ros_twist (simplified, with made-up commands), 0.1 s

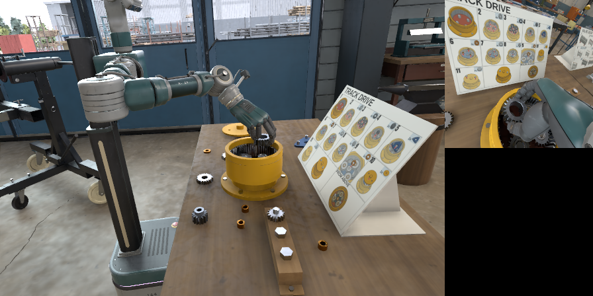R 500 -399 139, 24 18 -95, 61 -79 1, 45, tips 15 17 124, 24 77 125, 6 77 125, -10 43 56, -22 42 51. Base. Camera 294 -1157 453, 10 91 -40, 99 -13 -6

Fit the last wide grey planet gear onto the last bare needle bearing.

twist: {linear: {x: -0.001, y: 0.004, z: -0.059}, angular: {x: -0.06, y: 0.02, z: 0.01}}
gripper: {position: 0.030}
thumb: {thumb_x: 0.000, thumb_y: 0.000, thumb_z: 0.000}
index: {index_x: 0.000, index_y: 0.000, index_z: 0.000}
middle: {middle_x: 0.000, middle_y: 0.000, middle_z: 0.000}
ring: {ring_x: 0.000, ring_y: 0.000, ring_z: 0.000}
little: {little_x: 0.000, little_y: 0.000, little_z: 0.000}
cmd_vel: {linear: {x: 0.000, y: 0.000}, angular: {z: 0.00}}
